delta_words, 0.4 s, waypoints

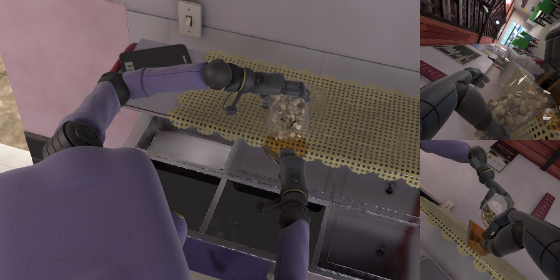R 209 1092 955, 7 64 76, 6 -77 64, 0, tips 17 36 105, 26 49 106, 7 49 106. L 215 995 1081, 57 79 23, -82 54 19, 83, tips 16 16 101, 26 -97 104, 7 -97 104. Camera 2379, 1 73 69, 100 -2 0

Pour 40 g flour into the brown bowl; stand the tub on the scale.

R right 0 tipaway 0 open 1t503519491i500489496m500485491 L down 6 away 10 tipnear 9t500482505i500515503m500508502
